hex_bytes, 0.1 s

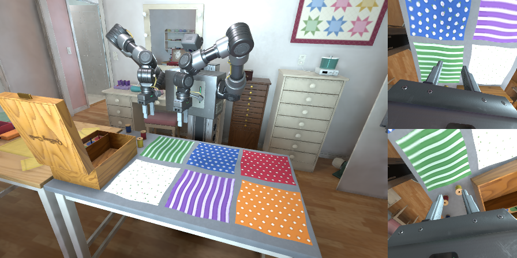R -231 378 982, 0 100 0, -44 0 -90, 45. L -42 378 890, 0 100 0, -44 0 -90, 45. Base. Camera 590, 1 42 91, 100 -3 0

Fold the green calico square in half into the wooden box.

8067E18618008007E49797D97C18618008007E4965800800800
